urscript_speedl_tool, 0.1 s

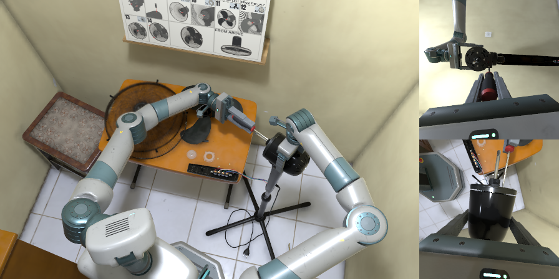R 250 1276 543, 3 100 -1, 67 -1 74, 108. L 122 1334 699, 74 -6 -67, -7 98 -17, 30. Base. Camera 2259, -3 90 44, 100 3 0

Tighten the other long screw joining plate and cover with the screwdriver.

speedl(in_tool([0.000, 0.000, 0.000, 0.00, 0.00, 0.00]), a=5) # right
rq_move(60) # right
speedl(in_tool([0.000, 0.000, 0.000, -0.01, 0.03, -2.04]), a=5) # left
rq_move(255) # left
set_base([0.000, 0.000, 0.00])
